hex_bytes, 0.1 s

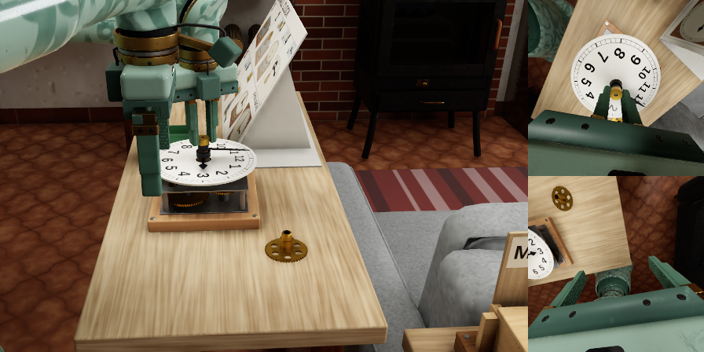R -120 303 629, 0 100 0, 7 0 -100, 110. L -96 395 916, 1 100 1, 89 -1 45, 20. Base. Camera 1304, 1 46 89, 100 -1 0

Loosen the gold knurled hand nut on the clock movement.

800800800800800800000800800800803802573FF2800800800
